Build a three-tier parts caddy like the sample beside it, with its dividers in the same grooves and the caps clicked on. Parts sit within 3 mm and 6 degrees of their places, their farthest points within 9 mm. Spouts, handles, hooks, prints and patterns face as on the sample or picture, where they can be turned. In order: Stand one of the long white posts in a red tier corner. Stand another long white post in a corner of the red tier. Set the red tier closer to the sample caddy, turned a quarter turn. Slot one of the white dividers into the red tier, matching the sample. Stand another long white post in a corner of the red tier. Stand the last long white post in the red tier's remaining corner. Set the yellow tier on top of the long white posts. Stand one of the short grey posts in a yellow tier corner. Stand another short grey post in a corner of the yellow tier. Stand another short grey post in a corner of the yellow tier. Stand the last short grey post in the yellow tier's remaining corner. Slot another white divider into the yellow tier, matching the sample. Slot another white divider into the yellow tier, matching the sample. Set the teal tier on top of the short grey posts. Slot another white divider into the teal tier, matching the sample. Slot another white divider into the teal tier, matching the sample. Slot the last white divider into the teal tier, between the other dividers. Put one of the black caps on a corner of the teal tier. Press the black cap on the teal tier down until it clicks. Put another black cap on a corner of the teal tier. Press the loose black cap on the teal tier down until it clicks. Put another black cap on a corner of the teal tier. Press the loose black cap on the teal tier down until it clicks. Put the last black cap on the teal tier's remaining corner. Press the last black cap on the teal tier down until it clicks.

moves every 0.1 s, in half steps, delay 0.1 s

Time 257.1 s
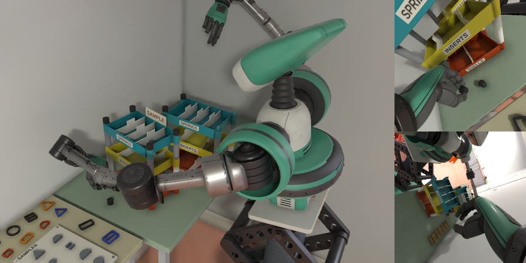C532 R521639630467594498489495401016t515531624i524563626m506562626r490541566l478539560e595643628 L427730524500600500436500423014t516469624i524439625m507441626r490460562l479460556e472675457

L500382500500510500500t501484495r500500497l500500498
L500382500500510500500l500500498
L501382501499510499500m499509497r500499498l500500498
L503382500499512499500
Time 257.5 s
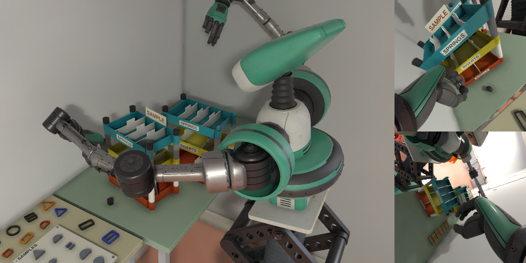C532 R521639630467594498489495401016t515531624i524563626m506562626r490541566l478539560e595643628 L427706524500600500431500428014t516469624i524439625m507441626r491460559l479460554e470665458

L504384501500512500500r499499499l500499498e501440531
L509390503500510500500e504438528
L521400504500508500500r500499499
L536412506499508499500
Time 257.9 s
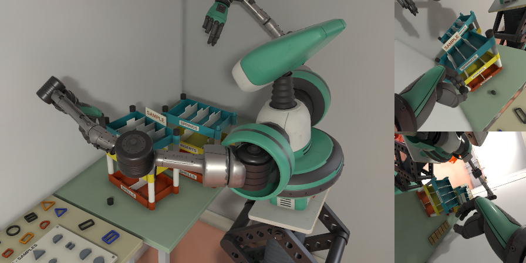C532 R521639630467594498489495401016t515531624i524563626m506562626r490541566l478539560e595643628 L427683525500600501426501433014t516469624i524439625m506441626r490459557l479459552e470654463

L551430510499508499500
L565448512500508500500r499499499
L582468515500508500500
L597482517500508500500
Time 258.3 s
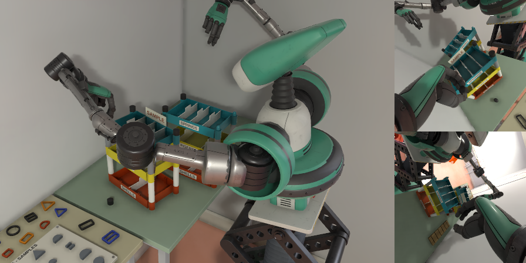C532 R522639630467594498489495401016t515531624i524563626m506562626r490541566l478539560e595643628 L437668527500600500422500438014t516469624i524439625m506441626r490458557l478459551e471649462

L607492521500510500500e499512463
L612496521501510499500e499508469
L617498522500510497500
L617500522500510497500
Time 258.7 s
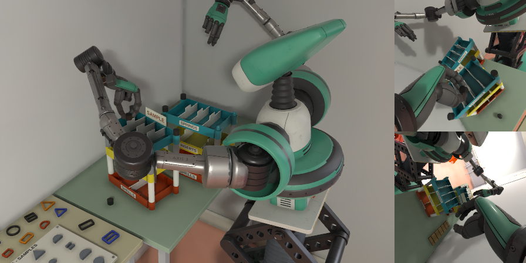C532 R522639630467594498489495401016t515531624i524563626m506562626r490541566l478539560e595643628 L458665531499600500418499443014t516469624i524439625m506441626r490458556l478459551e470651454

L617500522500510497500
L617500522501510499500
L615500524501510499500e500498508
L617498525501510499500
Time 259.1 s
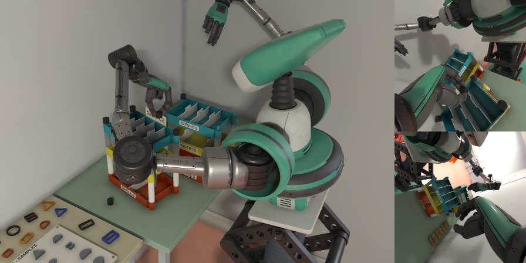C532 R522639630467594498489495401016t515531624i524563626m506562626r490541566l478539560e595643628 L484665536499600500414499450014t516469624i524439625m506441626r490458556l478459551e470653454

L618498524500512497500
L617502522500512497500
L615504524501510499500e501492540
L611510523501510499500e502490541
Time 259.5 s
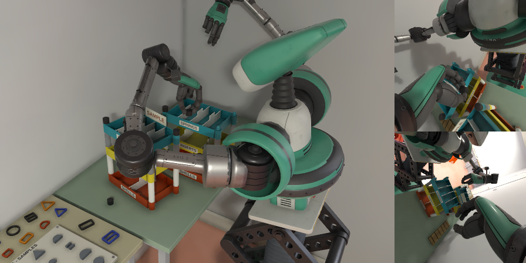C532 R522639630467594498489495401016t515531624i524563626m506562626r490541566l478539560e595643628 L504665540500600499410499456014t516469624i524439625m506441626r490458556l478459551e470652459

L597526517501508499500
L577540515501508499500
L546546510
L518540504
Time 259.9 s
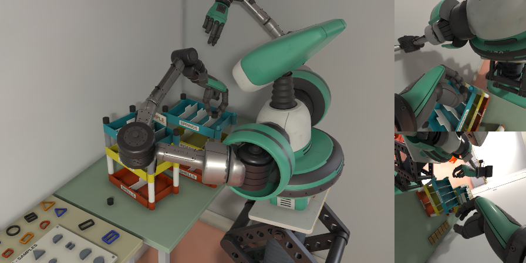C532 R522639630467594498489495401016t515531624i524563626m506562626r490541566l478539560e595643628 L524670544500600500408500461014t516469624i524439625m506441626r490458556l478459551e471651467

L504524498
hold
hold
hold
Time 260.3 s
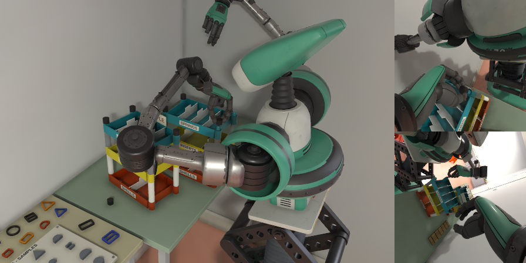C532 R522639630467594498489495401016t515531624i524563626m506562626r490541566l478539560e595643628 L527675544500600500407500462014t516469624i524439625m506441626r490458556l478459551e471654467

L500506500
L499514501499502501500
L499520499
L500522500
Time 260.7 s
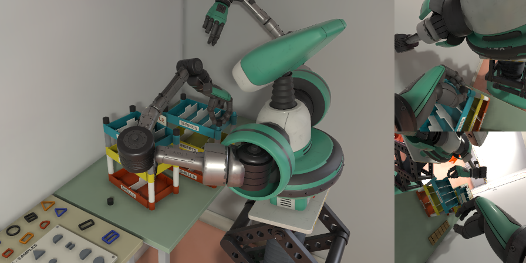C532 R522639630467594498489495401016t515531624i524563626m506562626r490541566l478539560e595643628 L526678545500600499407499463014t516469624i524439625m506441626r490458556l478459551e471655468

L501522499
L500520500
L499512499
L500506500
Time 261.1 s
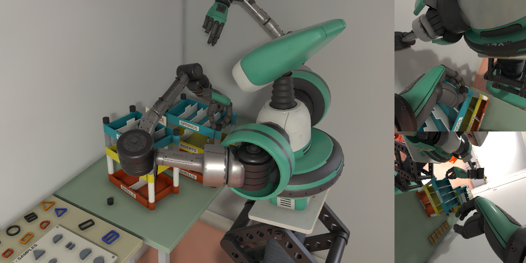C532 R522639630467594498489495401016t515531624i524563626m506562626r490541566l478539560e595643628 L527681545500600500407499463013t516469624i524439625m506442626r490458556l478459551e470657467

hold
hold
L499502499t501489497i499506498m500506497r500499500e500494497
L499500499t500496499i500502499m500502499
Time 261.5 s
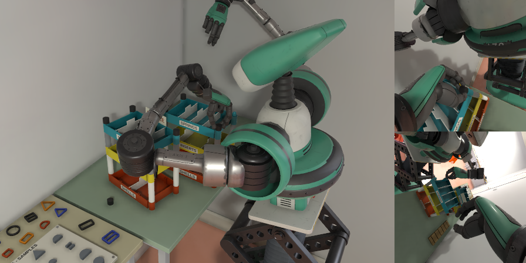C532 R522639630467594498489495401016t515531624i524563626m506562626r490541566l478539560e595643628 L527681545500600500407499463013t516469624i524439625m506442626r490458556l478459551e470657467

L500500500t500501500i500499500m500499500r500501500
L500500500t500501500i500499500m500499500r500501500
L500498500t500502500i500498500m500498500
L500494500t500502500i500497500m500498500
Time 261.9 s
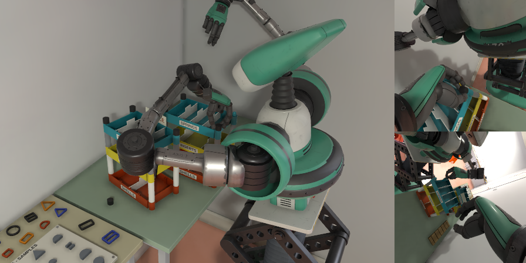C532 R522639630467594498489495401016t515531624i524563626m506562626r490541566l478539560e595643628 L527681545500600499407499463017t516471624i524438625m506440626r490458556l478459551e470656467

L499480499t500505500i500494500m500493500r500500501l500501501
L499466499m500492500r500501502l501502503
L499472499501500499500t500502500r500501506l500502505
Lr500501504
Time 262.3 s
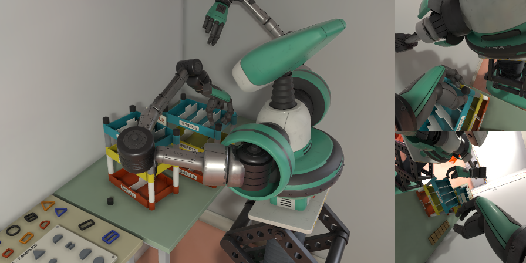C532 R522639630467594498489495401016t515531624i524563626m506562626r490541566l478539560e595643628 L526677544499600500407499463028t516476624i524432625m506433626r490459558l479460553e471655467

Lt499499500r500500503
Lm500500499r500500502l501500502
Lt500496500i500502500m500504499r500500504l501500504
L500500497499498499500t500494500i500504500m500506500r500500504
L500502497i500504500m500505500
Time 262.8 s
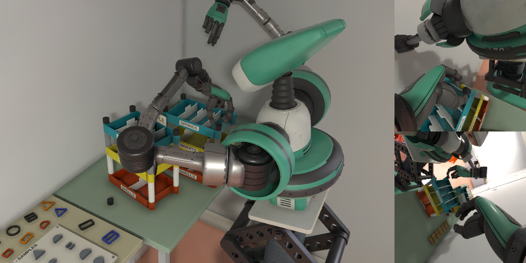C532 R522639630467594498489495401016t515531624i524563626m506562626r490541566l478539560e595643628 L526676544500600500407500463027t515474624i524432625m506432625r490460564l479461558e471655467

L500504497499498501500t500495500i500504500m500505500
Lt500496500i500504500m500505500
Lt500496500i500504500m500505500
L500500500t500496500i500505500m500505500
